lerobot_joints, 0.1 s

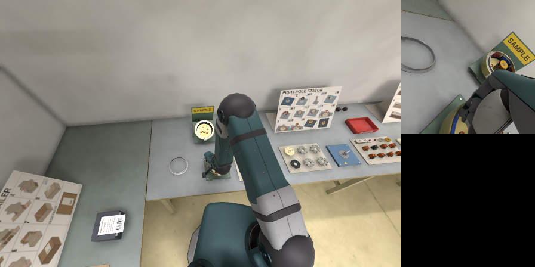R joints -32 61 126 -44 0, 411 242 872, 1 1 -100, 84 54 1, 0, tips 21 43 81, 18 45 123, 6 43 75. Torso joints 817. Base. Head 14 55. Camera 9 190 1758, 56 14 -82, 24 -97 0
{"j1.pos": -32.5, "j2.pos": 60.5, "j3.pos": 126.0, "j4.pos": -44.2, "j5.pos": 0.2, "grip.pos": 0, "thumb_x.pos": 21.0, "thumb_y.pos": 43.5, "thumb_z.pos": 80.6, "index_x.pos": 17.8, "index_y.pos": 44.6, "index_z.pos": 123.3, "middle_x.pos": 6.1, "middle_y.pos": 43.2, "middle_z.pos": 74.7, "t1.pos": 817.2, "forward.pos": 0.0, "left.pos": 0.0, "turn_left.pos": 0.0, "pan.pos": 14.0, "tilt.pos": 55.0}

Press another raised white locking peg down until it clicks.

{"j1.pos": -32.3, "j2.pos": 61.3, "j3.pos": 125.7, "j4.pos": -44.1, "j5.pos": -0.1, "grip.pos": 0, "thumb_x.pos": 21.0, "thumb_y.pos": 44.0, "thumb_z.pos": 80.7, "index_x.pos": 15.8, "index_y.pos": 51.6, "index_z.pos": 125.3, "middle_x.pos": 6.4, "middle_y.pos": 43.5, "middle_z.pos": 75.5, "t1.pos": 816.8, "forward.pos": 0.0, "left.pos": 0.0, "turn_left.pos": 0.0, "pan.pos": 13.9, "tilt.pos": 55.0}
